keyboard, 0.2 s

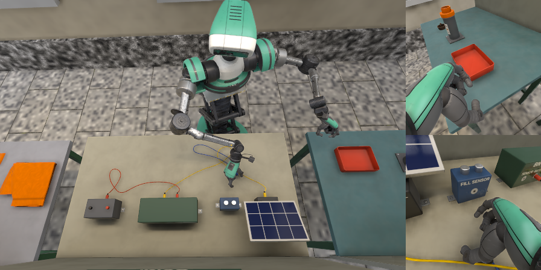R 159 1178 284, 34 88 -32, -69 1 -72, 44, tips 15 7 120, 15 87 121, 6 43 74, -10 40 66, -21 39 59. L 645 1050 494, -8 88 -46, -98 0 18, 16, tips 17 -25 106, 17 -69 108, 6 -44 74, -10 -41 66, -22 -39 60. Base. Camera 1211, -3 90 44, 100 3 0

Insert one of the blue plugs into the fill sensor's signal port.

R> d1 f10 s1
